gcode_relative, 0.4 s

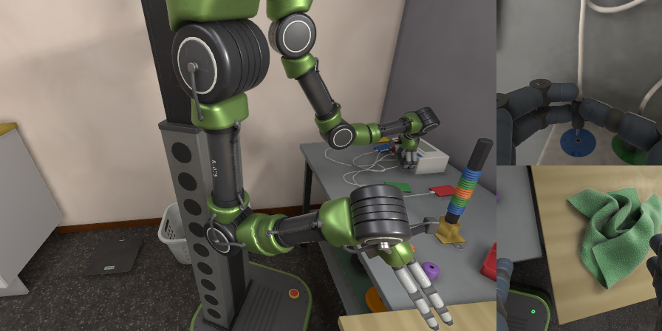R 447 -215 173, 55 1 -84, 33 -92 20, 126, tips 0 -75 146, 12 74 147, -12 74 147. L 513 524 26, 3 -12 -99, -40 91 -12, 2, tips 0 9 125, 12 -9 131, -12 -11 131. Base. Camera 297 -621 639, -35 79 -50, 92 38 -5

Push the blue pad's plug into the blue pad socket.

T2 G91 G1 X3.4 Y3.5 Z0.1 A-1.3 B2.4 C-1.1 S0.0
